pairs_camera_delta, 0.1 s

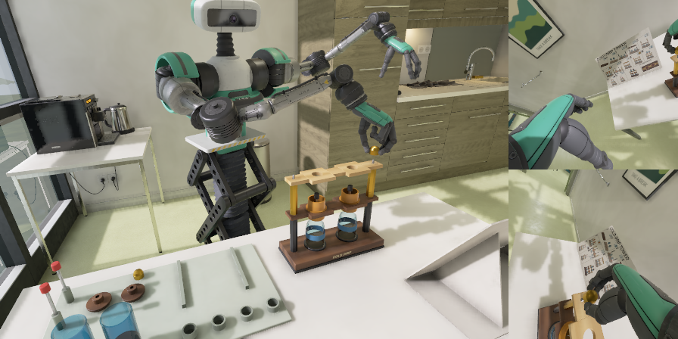R 336 -58 792, 5 92 38, 93 10 -36, 20, tips 14 30 124, 23 64 125, 6 65 125, -10 43 56, -22 42 50. L 525 -347 1042, 5 92 38, -61 -28 74, 96, tips 15 12 123, 21 -106 124, 4 -106 125, -13 -107 122, -28 -104 102. Base. Camera 1309, -5 -92 -38

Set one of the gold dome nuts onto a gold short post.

R: position x=+0 y=+5 z=+2 rotation rx=+0.0 ry=+0.1 rz=+0.1 grip=-15 thumb thumb_x=+1 thumb_y=+10 thumb_z=-3 index index_x=-1 index_y=-5 index_z=-1 middle middle_x=+0 middle_y=-7 middle_z=-2 ring ring_x=+0 ring_y=-1 ring_z=+0 little little_x=+1 little_y=+0 little_z=+0 | L: position x=+0 y=+0 z=+0 | base forward=+0 left=+0 turn_left=+0.0
